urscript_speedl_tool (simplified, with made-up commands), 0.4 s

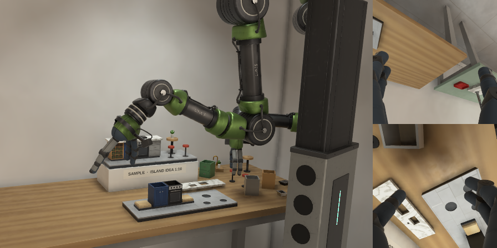R 220 454 1633, 0 100 -1, 7 -1 -100, 87, tips 0 -52 145, 12 51 147, -12 52 146. L -193 306 1106, -35 91 22, -54 0 -84, 126, tips 0 75 145, 12 -74 147, -12 -74 147. Base. Camera 580, 1 17 99, 100 -4 0

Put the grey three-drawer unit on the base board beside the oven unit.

right: speedl(in_tool([0.151, -0.076, 0.004, 0.00, -0.01, 0.20]), a=5)
right: rq_move(79)
right: set_thumb([0.000, 0.000, 0.000])
right: set_index([0.000, 0.000, 0.000])
right: set_middle([0.000, 0.000, 0.000])
left: speedl(in_tool([0.001, -0.001, -0.001, 0.00, 0.00, 0.00]), a=5)
left: rq_move(0)
left: set_thumb([0.000, 0.000, 0.000])
left: set_index([0.000, 0.000, 0.000])
left: set_middle([0.000, 0.000, 0.000])
set_base([0.000, 0.000, 0.000])
